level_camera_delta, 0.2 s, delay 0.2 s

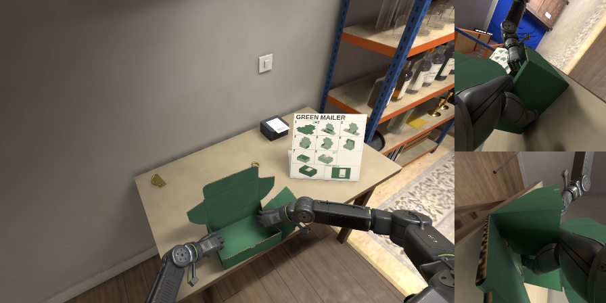R 77 874 518, -29 79 54, -91 -5 -42, 0, tips 12 32 104, 18 43 105, 4 41 104, -10 40 102, -23 39 91. L -104 869 407, 10 93 35, -86 26 -43, 7, tips 11 -29 104, 17 -48 104, 4 -49 104, -10 -51 102, -24 -57 91. Base. Camera 1672, -5 68 73, 100 8 0

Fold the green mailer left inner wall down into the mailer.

R500504500500500500500t505526487i497478487m500496498r500499499l500500500 L502497502500500500500t500500499i499499500m499499500r500498500l500498500 B500500500
